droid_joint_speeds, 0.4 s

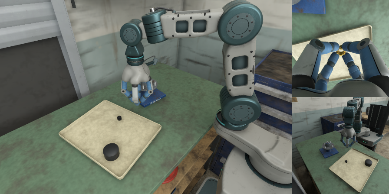R joints 8 -36 9 96 -2 75 -101, 546 147 124, 0 1 -100, -64 77 1, 18, tips 0 -17 158, 18 0 157, 0 20 158, -18 0 157. Torso joints 521. Base. Camera 156 502 525, 56 -58 -60, -73 -68 -2

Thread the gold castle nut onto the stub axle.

[0.28, 0.20, 0.25, -0.54, -0.05, 0.28, -1.06, 0.98, 0.000, 0.000, 0.000, 0.000, 0.000, 0.000, 0.000, 0.000, 0.000, 0.000, 0.000, 0.000, 0.000, 0.000, 0.000, 0.000]
